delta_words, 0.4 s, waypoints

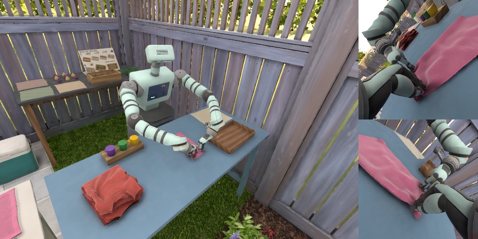R 107 760 797, 8 99 7, 75 -10 65, 0, tips 10 43 103, 18 35 103, 0 48 107. L 174 760 863, -8 99 -7, 73 11 68, 0, tips 9 -35 105, 19 -39 104, 2 -45 106. Base. Camera 775, 2 53 85, 100 -4 0

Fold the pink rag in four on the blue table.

R left 2 up 10 away 1 tipnear 1 tipright 1t506520489i497487492m503486493 L left 1 up 11 away 2 tipnear 1 tipright 1t506473487i497514493m502512494 B500500500
